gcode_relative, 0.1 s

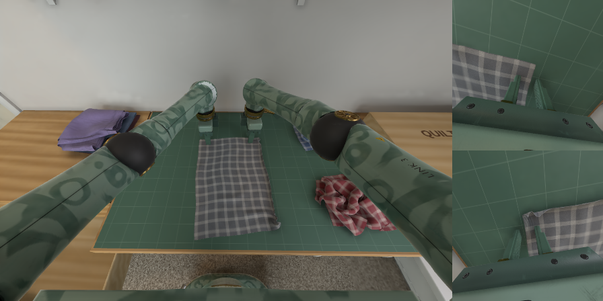R 636 -97 813, 1 0 -100, -100 -5 -1, 29. L 626 74 814, 1 0 -100, 100 5 1, 29. Base. Head 0 52. Camera 158 0 1324, 62 0 -78, 0 -100 0

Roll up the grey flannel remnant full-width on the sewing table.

T1 G91 G1 X-1.2 Y0.1 Z0.0 A0.0 B0.0 C0.0 S27.0
T2 G91 G1 X-1.2 Y-0.1 Z-0.1 A0.0 B0.0 C0.0 S27.6
